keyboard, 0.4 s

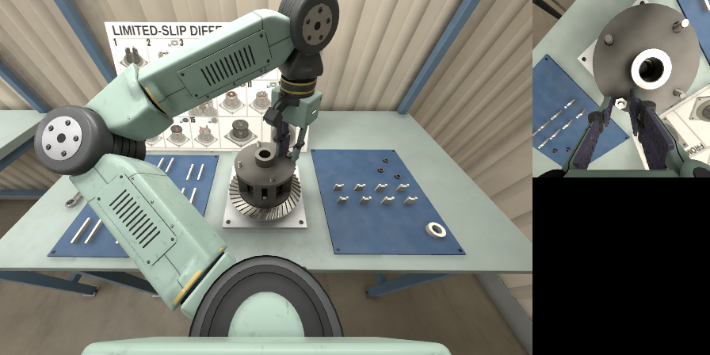R 57 296 335, 0 100 0, -77 0 64, 26. Base. Head 0 50. Camera 458, 0 77 64, 100 0 0

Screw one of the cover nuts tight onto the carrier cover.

> q51
